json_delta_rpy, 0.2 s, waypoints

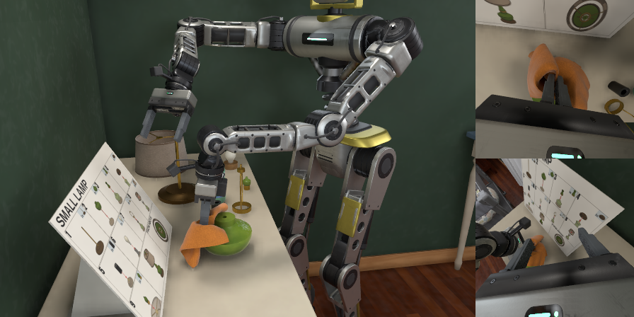R 590 -74 287, 60 33 -73, 48 -88 0, 88. L 560 59 91, 10 -9 -99, -64 -77 1, 5. Base. Camera 1020 807 570, -57 -75 -34, -79 61 -2

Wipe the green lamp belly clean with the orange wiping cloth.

{"right": {"position": {"x": 0.1, "y": -0.1, "z": -0.1}}, "left": {"position": {"x": -7.2, "y": -14.9, "z": -1.8}, "rotation": {"roll": 0.0, "pitch": 0.0, "yaw": -1.7}, "grip": 0.00}, "base": {"forward": -0.1, "left": 0.0, "turn_left": 0.0}}
